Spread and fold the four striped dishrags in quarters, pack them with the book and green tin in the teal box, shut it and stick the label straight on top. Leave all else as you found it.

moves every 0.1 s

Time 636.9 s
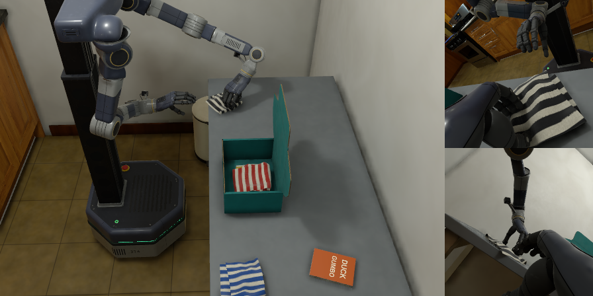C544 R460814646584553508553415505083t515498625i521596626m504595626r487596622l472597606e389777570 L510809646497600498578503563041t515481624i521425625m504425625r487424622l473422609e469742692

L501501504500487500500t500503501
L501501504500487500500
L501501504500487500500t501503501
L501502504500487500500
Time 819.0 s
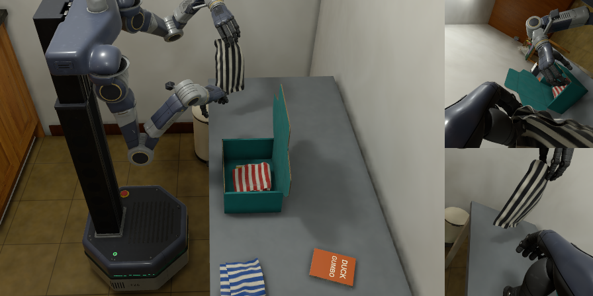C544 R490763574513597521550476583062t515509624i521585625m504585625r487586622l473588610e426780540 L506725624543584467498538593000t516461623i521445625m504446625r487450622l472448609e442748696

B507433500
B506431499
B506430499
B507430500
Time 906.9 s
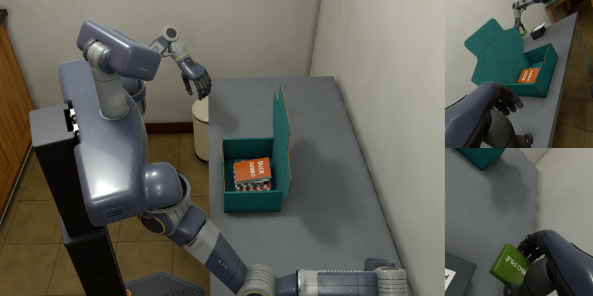C544 R599782408512599498515500599055t515511625i521581625m504581625r487581622l472577609e520750387 L474763599515598485431521569047t515484625i521423626m504422625r487422622l472420609e403742574

R475478505t498518498m501493499r501497499
R472481504501500501500
R470485505501500502500
R469489506
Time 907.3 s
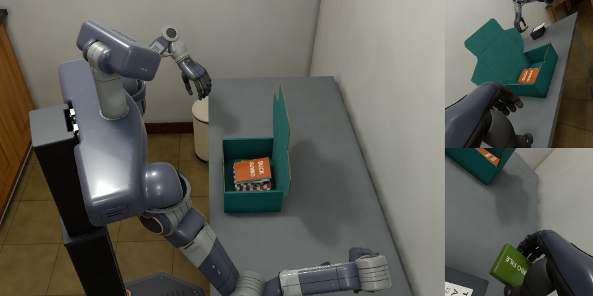C544 R586774411511599499515500599055t514511625i521581625m504581625r488581621l472577609e514756386 L474763599515598485431521569047t515484625i521423626m504422625r487422622l472420609e403742574

R469492506
R469494505
R469496506500500502500e484512500
R472497505e485508496
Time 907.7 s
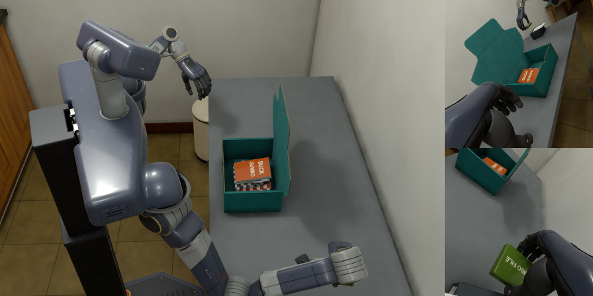C544 R573772414509600498515500599055t514511625i521581625m504581625r488581621l472577609e506763387 L474763599515598485431521569047t515484625i521423626m504422625r487422622l472420609e403742574

R476498504e486506493
R482498503501499501500e489504494
R487499502t501518498r500498500e493502496
Re496501497
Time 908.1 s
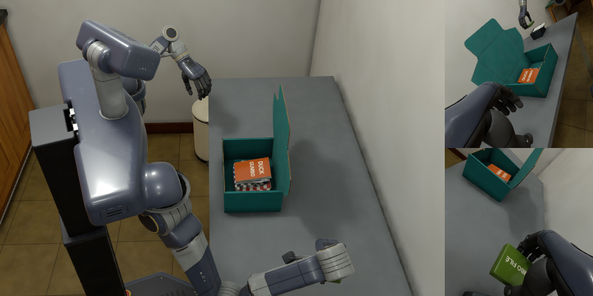C544 R566771416509600499514500599055t514511625i521581625m504581625r488581621l472577609e501765384 L474763599515598485431521569047t515484625i521423626m504422625r487422622l472420609e403742574

R498500500
hold
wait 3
R499500498
hold
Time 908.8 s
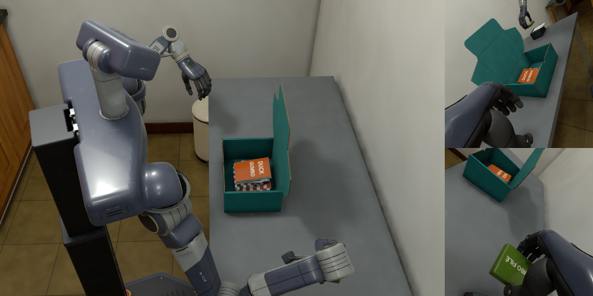C544 R566772415509600499514500599055t515511625i521581625m504581625r488581622l472577609e500765384 L474763599515598485431521569047t515484625i521423626m504422625r487422622l472420609e403742574

hold
hold
R495499502
R490499505e494502497
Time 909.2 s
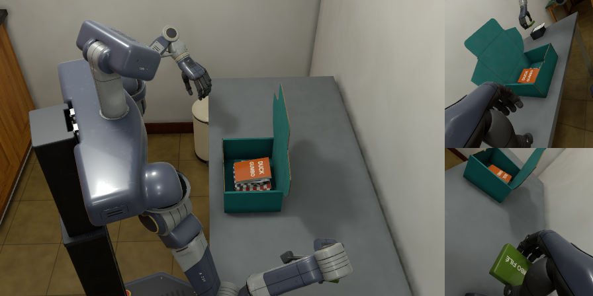C544 R564772416508600499514500599055t515511625i521581625m504581625r488581622l472577609e500765384 L474763599515598485431521569047t515484625i521423626m504422625r487422622l472420609e403742574

R486499508e491502494
R483499511500499501500e490502494
R479500514e489502492
R475500516500498501500e487502490
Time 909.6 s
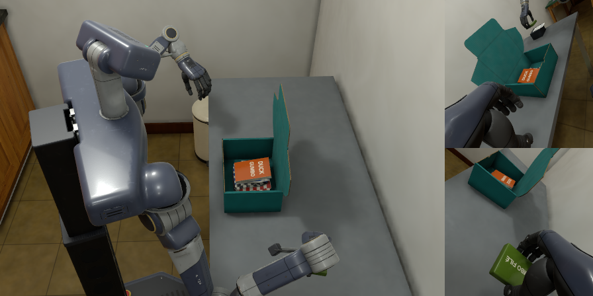C544 R556772422508600499513500599055t515511625i521581625m504581625r488581622l472577609e495766381 L474763599515598485431521569047t515484625i521423626m504422625r487422622l472420609e403742574

R471499520500498502500e487501491
R469499523501498502500e487503496
R466500525501497502500e487503497
R464501527500496503500e489504499
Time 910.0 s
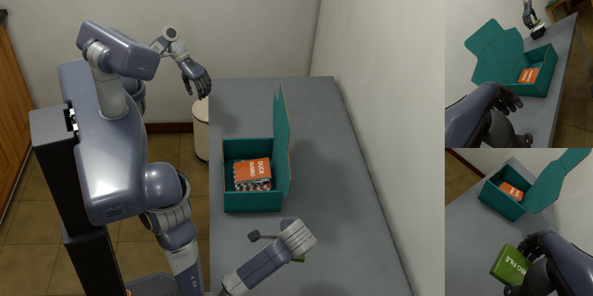C544 R542772433505600499509500600055t515511625i521581625m504581625r488581622l472577609e489767379 L474763599515598485431521569047t515484625i521423626m504422625r487422622l472420609e403742574

R464502528500496503500e492502498
R466502528501496503500e494504501
R473502530501497503500t502519498m500493499e500504508
R481501533501497502500e508502511 L499499499
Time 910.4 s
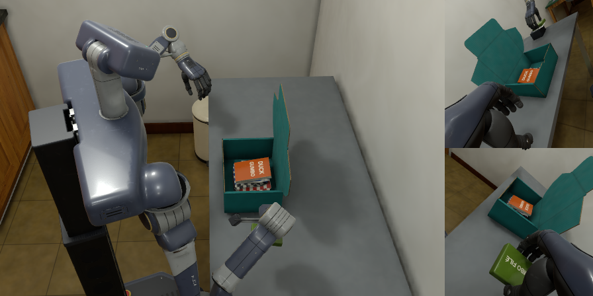C544 R529773447501600500504500600055t515511625i521581625m504581625r488581622l472577609e487769380 L474763599515598485431521569047t515484625i521423626m504422625r487422622l472420609e403742574

R487500536500497501500
R492500538500498500500
R494500541501498500500
R494499542501498500500
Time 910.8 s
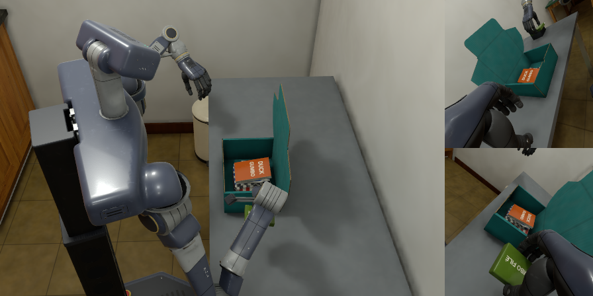C544 R525773465500600500500500600055t516511625i521581625m504581625r488581622l472577609e496768386 L474763599515598485431521569047t515484625i521423626m504422625r487422622l472420609e403742574

R494499543
R495499544501499500500t499519498
R497499544
R498499544
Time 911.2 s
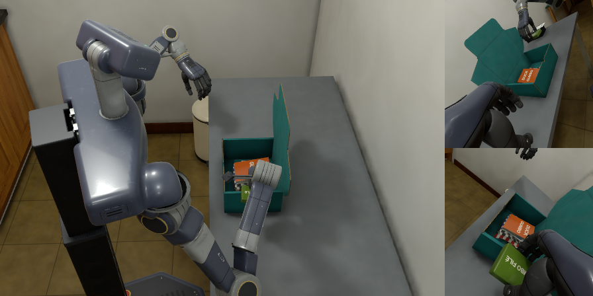C544 R524773485499600500498500600055t515511625i521581625m504581625r488581622l472577609e509764396 L474763599515598485431521569047t515484625i521423626m504422625r487422622l472420609e403742574

R498500544
R499500544501500499500
R500500545
R500501545
